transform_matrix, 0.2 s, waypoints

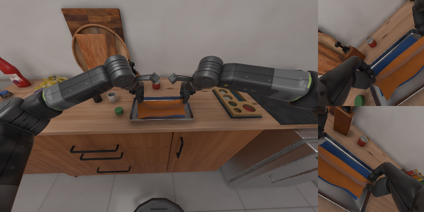R 550 -125 75, 0 0 -100, 100 7 0, 0, tips 16 38 124, 23 52 125, 6 53 125, -10 43 56, -22 42 51. L 549 91 79, 0 0 -100, -100 8 0, 0, tips 14 -38 125, 22 -50 125, 4 -47 126, -10 -43 56, -22 -42 51. Base. Head 0 36. Camera 147 0 414, 73 0 -68, 0 -100 0
right matrix: -0.072 0.997 -0.003 0.550 0.997 0.072 0.004 -0.125 0.005 -0.002 -1.000 0.075; gripper: 0.000; thumb: 0.016 0.038 0.124; index: 0.023 0.052 0.125; middle: 0.006 0.053 0.125; ring: -0.010 0.043 0.056; little: -0.022 0.042 0.051
left matrix: -0.083 -0.997 0.002 0.549 -0.997 0.083 -0.002 0.091 0.002 -0.003 -1.000 0.079; gripper: 0.000; thumb: 0.014 -0.038 0.125; index: 0.022 -0.050 0.125; middle: 0.004 -0.047 0.126; ring: -0.010 -0.043 0.056; little: -0.022 -0.042 0.051
base: 0.000 0.000 0.000
head: -0.001 0.620

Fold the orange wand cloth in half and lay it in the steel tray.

right matrix: -0.073 0.997 -0.001 0.556 0.997 0.073 0.004 -0.125 0.004 -0.001 -1.000 0.068; thumb: 0.017 0.057 0.116; index: 0.021 0.041 0.121; middle: 0.005 0.044 0.120
left matrix: -0.083 -0.997 0.004 0.558 -0.997 0.083 -0.002 0.091 0.002 -0.004 -1.000 0.072; thumb: 0.017 -0.062 0.115; index: 0.020 -0.038 0.120; middle: 0.005 -0.036 0.119; ring: -0.011 -0.043 0.056; little: -0.021 -0.041 0.052
head: 0.001 0.620
